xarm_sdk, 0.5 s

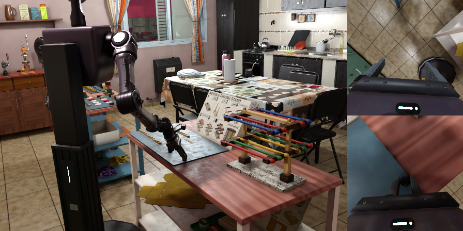R 224 -439 31, 12 -49 -86, -97 -26 1, 27. L 386 463 180, 13 9 -99, 0 -100 -9, 110. Base. Camera -1305 -993 725, 89 35 -27, 35 -93 -5
right.set_servo_cartesian([224.1, -439.3, 30.9, 179.4, -30.2, -74.7])
right.set_gripper_position(212)
left.set_servo_cartesian([386.2, 462.5, 180.1, -175.1, -7.2, -0.3])
left.set_gripper_position(850)
base.move(0.0, 0.0, 0.0)

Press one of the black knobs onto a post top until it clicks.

right.set_servo_cartesian([229.9, -456.4, 100.9, 179.3, -30.9, -76.0])
right.set_gripper_position(1)
left.set_servo_cartesian([386.1, 462.5, 180.3, -175.1, -7.2, -0.3])
